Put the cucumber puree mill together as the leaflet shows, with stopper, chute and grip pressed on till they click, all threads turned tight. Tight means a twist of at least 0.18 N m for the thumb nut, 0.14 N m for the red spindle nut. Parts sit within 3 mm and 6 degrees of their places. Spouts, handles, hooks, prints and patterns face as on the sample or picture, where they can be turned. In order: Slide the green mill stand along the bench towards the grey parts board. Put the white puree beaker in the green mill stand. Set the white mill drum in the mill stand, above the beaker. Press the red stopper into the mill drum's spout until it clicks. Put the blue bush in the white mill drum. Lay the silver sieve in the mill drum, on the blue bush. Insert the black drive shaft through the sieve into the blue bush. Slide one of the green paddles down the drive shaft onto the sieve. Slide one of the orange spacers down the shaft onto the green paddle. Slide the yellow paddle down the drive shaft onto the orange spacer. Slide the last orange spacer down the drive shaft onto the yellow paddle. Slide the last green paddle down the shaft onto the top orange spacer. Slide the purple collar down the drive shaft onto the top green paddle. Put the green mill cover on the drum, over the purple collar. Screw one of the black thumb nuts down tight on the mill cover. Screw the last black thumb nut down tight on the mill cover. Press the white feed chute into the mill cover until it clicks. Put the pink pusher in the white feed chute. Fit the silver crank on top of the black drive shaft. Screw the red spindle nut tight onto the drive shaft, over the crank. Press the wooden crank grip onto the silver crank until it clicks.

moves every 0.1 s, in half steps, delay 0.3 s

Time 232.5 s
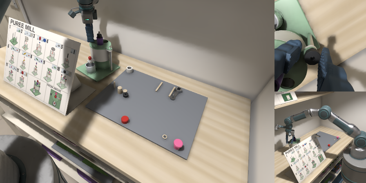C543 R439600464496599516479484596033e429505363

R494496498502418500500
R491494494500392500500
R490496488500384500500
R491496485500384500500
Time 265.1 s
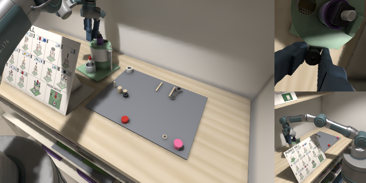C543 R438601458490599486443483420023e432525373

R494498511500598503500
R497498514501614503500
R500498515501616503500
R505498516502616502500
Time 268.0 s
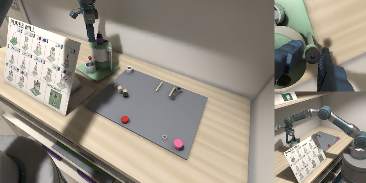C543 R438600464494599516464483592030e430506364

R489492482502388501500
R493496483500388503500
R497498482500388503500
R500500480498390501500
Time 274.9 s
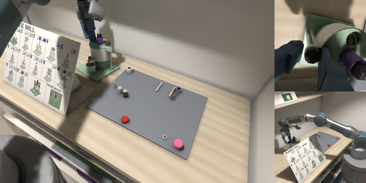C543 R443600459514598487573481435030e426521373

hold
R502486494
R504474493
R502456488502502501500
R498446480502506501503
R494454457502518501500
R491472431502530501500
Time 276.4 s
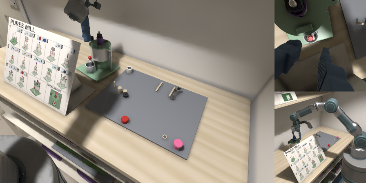C543 R446588426503599489525489404033e430483344

R580496427504560500500
R582502428506560499500
R581514428505558496500
R579528431503556497500
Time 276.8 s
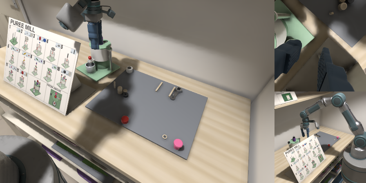C543 R461587409498600493479493402033e437476332

R569544439502550496500
R558558451502542496500
R544568459502532496500
R534574469501524496500
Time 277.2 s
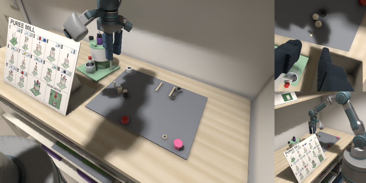C543 R478592395498600497440497420033e444474325

R523578478501518499500
R516582485501512498500
R508580491501506498500
R502576494501504498500
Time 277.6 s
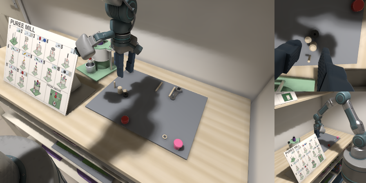C543 R487607387499600499423499436033e451478329

R501556496
R501536498500500500500
R498514499
hold
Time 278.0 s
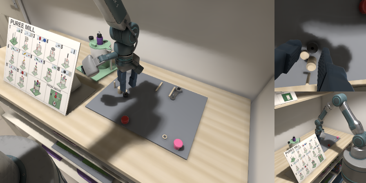C543 R489624385500600500420499440033e456485336

R498496499
hold
hold
hold
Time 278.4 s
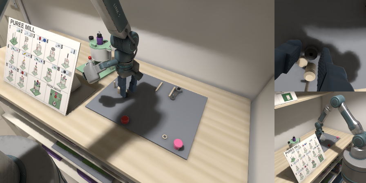C543 R489628385500600500420499440033e457486337

R497498500
hold
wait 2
R500506500
R500514500501500498500
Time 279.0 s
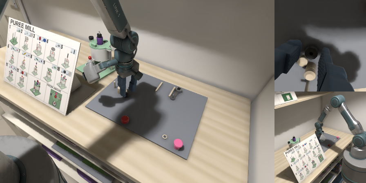C543 R489628386500600500420499440033e457487337

R500522500
R500522497
R501520498
R500514500
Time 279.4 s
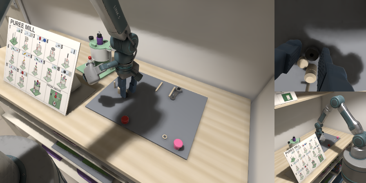C543 R489631386500600500420500440033e458488339

R500508500
hold
hold
R500498497500500500481
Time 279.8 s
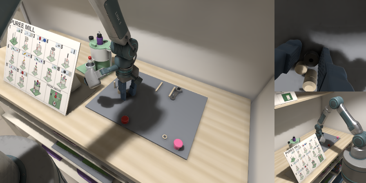C543 R489634386500600500420500440033e459491341

hold
R498498499
hold
hold
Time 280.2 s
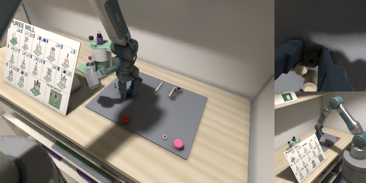C543 R490634386500600500420500439023e460491341

hold
R498486499
R498474499
R496462502500494500500
R494454511500486500500
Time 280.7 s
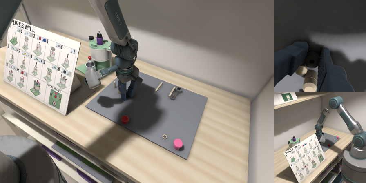C543 R489634386500600500420500440022e459490340

R487448536500466500500
R479446556500444500500
R473442569500430500500
R473438575500426500500
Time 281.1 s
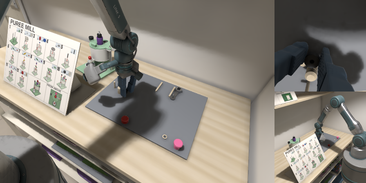C543 R489626388500600500425500434022e456486338

R471436577500424500500
R471436577502424499500
R471436578502424499500
R472436575502424500500
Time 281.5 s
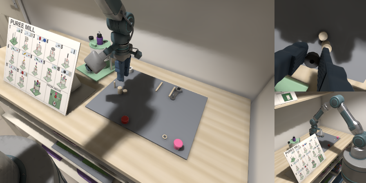C543 R483614403500600500468500405022e450485340

R473436575500422500500
R472436576500424500500
R473438573502428501500
R476444566502432501500
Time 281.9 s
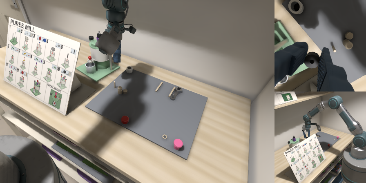C543 R477601420500600500525500403022e445487345

R480456551502446501500
R487472536501460498500
R494492520501478499500
R496506508503490500500
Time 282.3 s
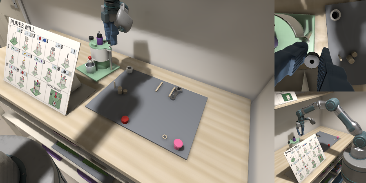C543 R472589436499600499570500429022e443492351

hold
R500502497
hold
hold
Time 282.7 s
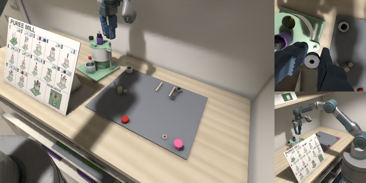C543 R470588440500600500580500440022e442494352

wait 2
R501496494
hold
R502496496
hold
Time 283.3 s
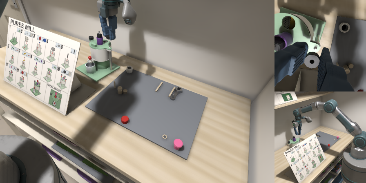C543 R470588440500600500580501440022e442494352

hold
R500506497
R500516497
R500530497
R503536498
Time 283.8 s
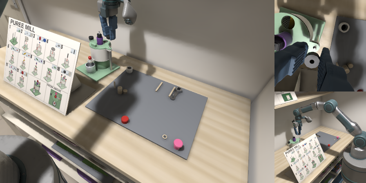C543 R471588440500600500580501440022e443494352

R503532498500500500500
R500520497
R500508497
hold
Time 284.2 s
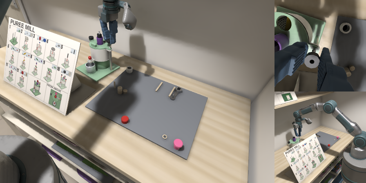C543 R471595440499600500580500440022e443497354

hold
hold
R499500496
R499504496
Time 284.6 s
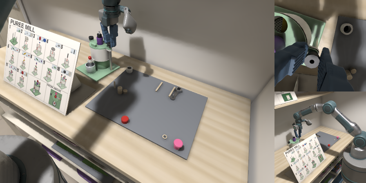C543 R471597440500600500580500440022e444497355

R498506497
R499508498
R500508497
R500506497
R500496497
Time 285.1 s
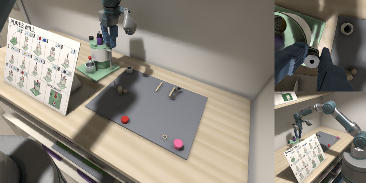C543 R471599440500600500580500440022e444498355

hold
hold
hold
hold
hold
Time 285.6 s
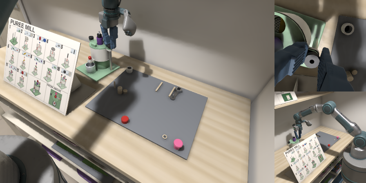C543 R471599440500600500580500440022e444498355

R500498493501544502500
R498498487501590502500
R495498486501610501500
R492498487501610503500
R491498490501610503500
R489498492502610502500
